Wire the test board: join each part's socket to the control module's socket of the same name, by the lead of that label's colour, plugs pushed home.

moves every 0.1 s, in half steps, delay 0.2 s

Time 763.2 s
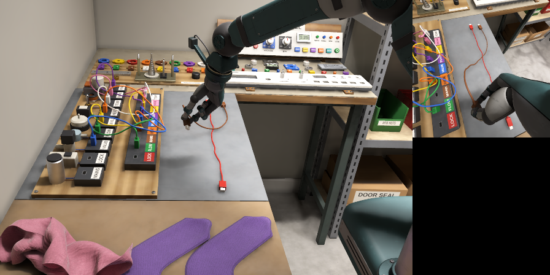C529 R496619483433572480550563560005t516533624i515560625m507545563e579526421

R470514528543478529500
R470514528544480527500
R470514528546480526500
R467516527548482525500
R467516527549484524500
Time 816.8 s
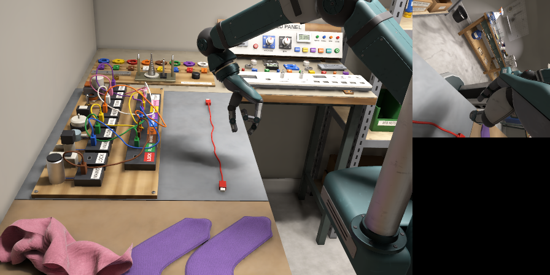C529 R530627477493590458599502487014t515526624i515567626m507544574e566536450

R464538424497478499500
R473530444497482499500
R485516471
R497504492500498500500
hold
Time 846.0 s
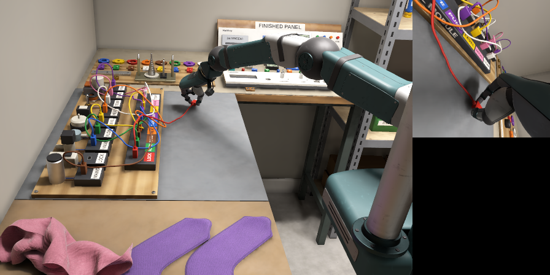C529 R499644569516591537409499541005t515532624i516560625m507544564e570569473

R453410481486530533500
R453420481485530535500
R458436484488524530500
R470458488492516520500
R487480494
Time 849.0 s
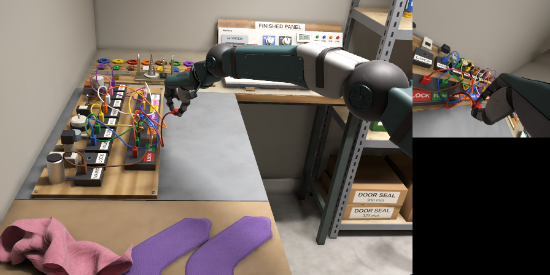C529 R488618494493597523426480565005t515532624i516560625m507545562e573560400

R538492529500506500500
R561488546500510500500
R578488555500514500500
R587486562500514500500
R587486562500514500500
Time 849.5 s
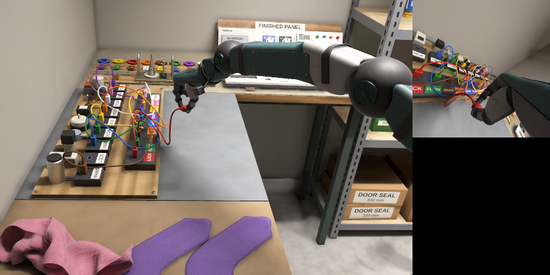C529 R497617501495597523430480569005t515532624i516560625m507545562e578558403

R585486563500514500500
R584486561500514500500
R573488554500512500500
R558492543500510500500
R532496524
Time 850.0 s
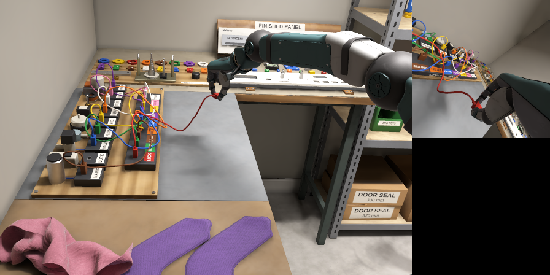C529 R520613517498597524440480577005t515532624i516560625m507545562e586559409

hold
hold
hold
hold
hold
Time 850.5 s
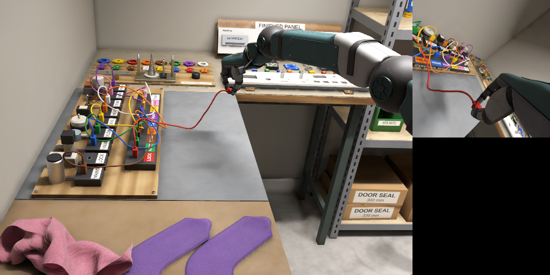C529 R525612521499597524443480579005t515532624i516560625m507545562e587561410

B500500504
B500500516
B500500532
R497498497t503514496 B500500546
B500500557
R499500498 B500500566
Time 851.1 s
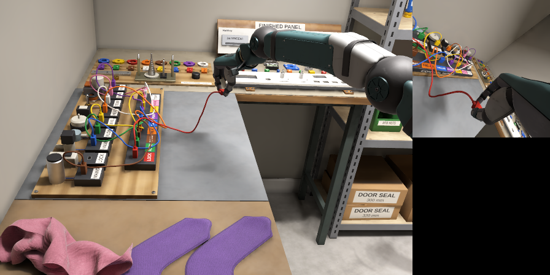C529 R516612517497597524439480577005t515532624i516560625m507545562e583561408

B500500571
R499500498 B500500573
B500500571
B500500565
B500500556
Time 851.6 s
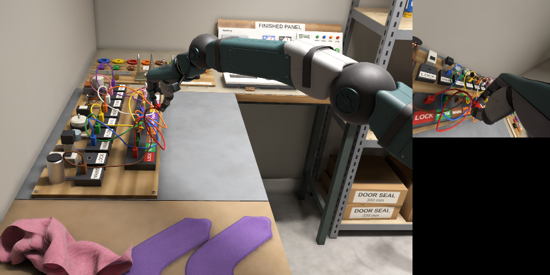C529 R473612484492597522422480559005t516533624i516560625m507545562e564561395

R501500502 B500500544
B500500530
R503500501 B500500515
R503498503
hold
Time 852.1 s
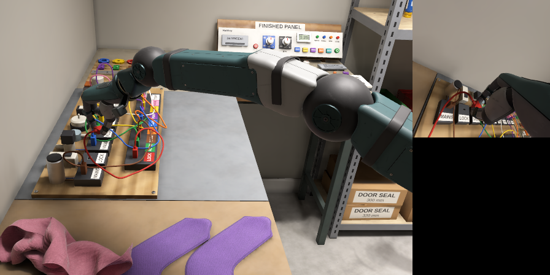C529 R444612451488597520412480543005t517533624i516560625m507545562e551561382

hold
Rt501513496
hold
hold
hold
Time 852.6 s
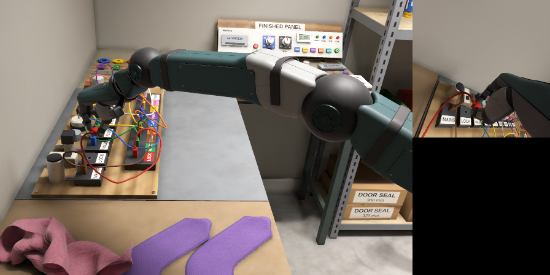C529 R445612451488597520412480543005t517533624i516560625m507545562e552560382

hold
hold
hold
hold
hold
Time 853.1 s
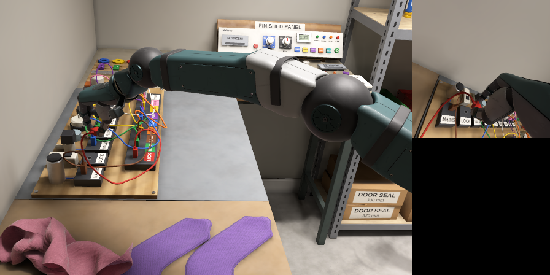C529 R445612451488597520412480543005t516533624i516560625m507545562e552560382

R505500507496508506500
R509500514490516514500
R515498522482526521500
R519498529478532527500
R520500531476536532500
R521502533476536532500
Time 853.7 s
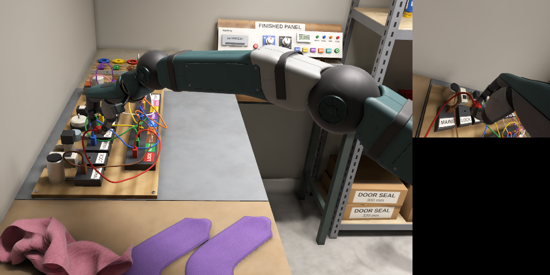C529 R447612454478597514422475558005t516533624i516560625m507545562e553557383

R522502532476534532500t500513496
R522502530476532534500
R522502530476532534500
R522504532476530534500
R522504532475530537500
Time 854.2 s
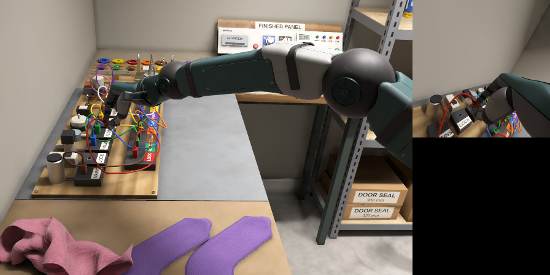C529 R451612462452588503454472584005t516533624i516560625m507545562e558552385

R522502532475530537500
R522502530475528537500
R520506531473528538500
R517514528474526539500
R505526519476522539500
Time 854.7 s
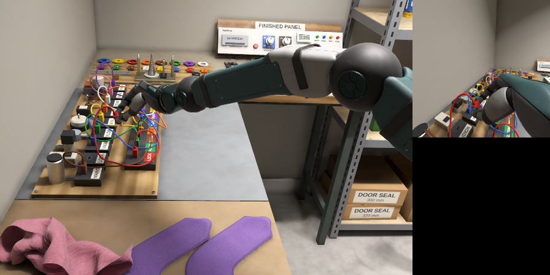C529 R456612471423564502490485598005t515533624i516560625m507545562e562551388

R479548501482512528500
R454572485490502514500
R442580481498496505500
R442576487502494499500
R453556494502494499500
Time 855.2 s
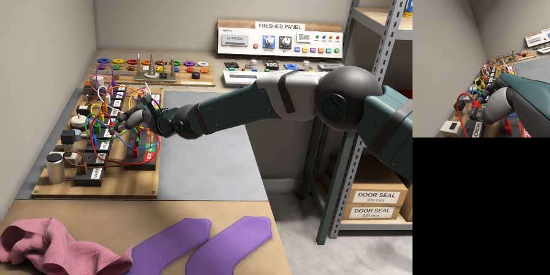C529 R448626471412547500500498600005t515533624i516560625m507545562e556565390

R461534497
R470516500501498502500
R477508500
R482502498498500501500
R487502499
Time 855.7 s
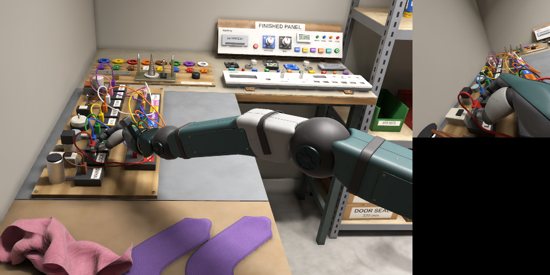C529 R438635470412547498496498600005t515533624i516560625m507545562e552584390

R493500498500500500500
hold
hold
hold
R500502500
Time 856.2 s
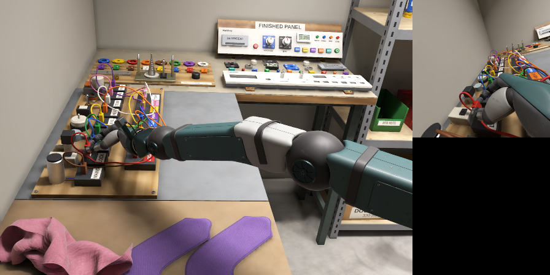C529 R436635469412547497496498600005t515533624i516560625m507545562e552588390

R500506500
R501506497
R502504493500500500500
R502502489
R504500488
R503500486500498500500
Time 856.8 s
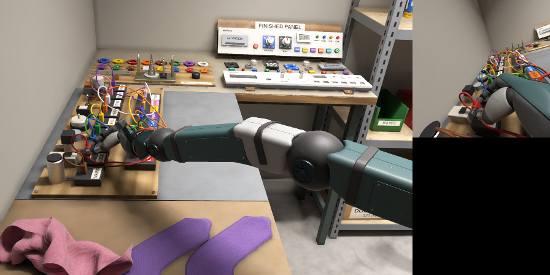C529 R436636469412547497496499600005t515533624i516560625m507545562e551588390

R503500486
R502500489
R501500491
R500498494
hold
